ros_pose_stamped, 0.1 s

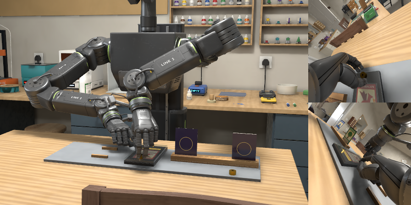R 459 84 5, 32 32 -89, 63 63 45, 0, tips 28 65 79, 24 92 102, 4 34 54, -8 32 50, -19 31 46. L 554 163 42, 0 -1 -100, -82 -57 1, 25, tips 12 -21 105, 20 -58 105, 5 -59 106, -8 -34 56, -18 -33 50. Base. Camera 1484 536 354, -93 -33 -17, -34 94 0
right_pose: {position: {x: 0.4594, y: 0.0842, z: 0.0049}, orientation: {x: 0.374, y: 0.898, z: 0.216, w: 0.087}}
right_gripper: {position: 0.0000}
right_thumb: {thumb_x: 0.0277, thumb_y: 0.0655, thumb_z: 0.0795}
right_index: {index_x: 0.0243, index_y: 0.0920, index_z: 0.1019}
right_middle: {middle_x: 0.0043, middle_y: 0.0340, middle_z: 0.0538}
right_ring: {ring_x: -0.0080, ring_y: 0.0319, ring_z: 0.0497}
right_little: {little_x: -0.0186, little_y: 0.0312, little_z: 0.0460}
left_pose: {position: {x: 0.5544, y: 0.1627, z: 0.0424}, orientation: {x: 0.885, y: -0.466, z: 0.002, w: 0.007}}
left_gripper: {position: 0.0250}
left_thumb: {thumb_x: 0.0124, thumb_y: -0.0208, thumb_z: 0.1047}
left_index: {index_x: 0.0203, index_y: -0.0581, index_z: 0.1052}
left_middle: {middle_x: 0.0049, middle_y: -0.0587, middle_z: 0.1057}
left_ring: {ring_x: -0.0081, ring_y: -0.0338, ring_z: 0.0555}
left_little: {little_x: -0.0179, little_y: -0.0328, little_z: 0.0501}
base: {forward: 0.0000, left: 0.0000, turn_left: 0.000}

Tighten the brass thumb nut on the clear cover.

right_pose: {position: {x: 0.4595, y: 0.0831, z: -0.0008}, orientation: {x: 0.375, y: 0.900, z: 0.206, w: 0.085}}
right_thumb: {thumb_x: 0.0273, thumb_y: 0.0661, thumb_z: 0.0791}
right_index: {index_x: 0.0224, index_y: 0.0782, index_z: 0.1059}
right_middle: {middle_x: 0.0043, middle_y: 0.0340, middle_z: 0.0537}
right_ring: {ring_x: -0.0082, ring_y: 0.0314, ring_z: 0.0504}
right_little: {little_x: -0.0185, little_y: 0.0312, little_z: 0.0459}
left_pose: {position: {x: 0.5547, y: 0.1623, z: 0.0387}, orientation: {x: 0.934, y: -0.358, z: -0.001, w: -0.002}}
left_gripper: {position: 0.0144}
left_thumb: {thumb_x: 0.0124, thumb_y: -0.0265, thumb_z: 0.1047}
left_index: {index_x: 0.0203, index_y: -0.0531, index_z: 0.1053}
left_middle: {middle_x: 0.0049, middle_y: -0.0530, middle_z: 0.1057}
left_ring: {ring_x: -0.0081, ring_y: -0.0337, ring_z: 0.0549}
left_little: {little_x: -0.0177, little_y: -0.0329, little_z: 0.0502}
base: {forward: -0.0001, left: 0.0000, turn_left: 0.000}
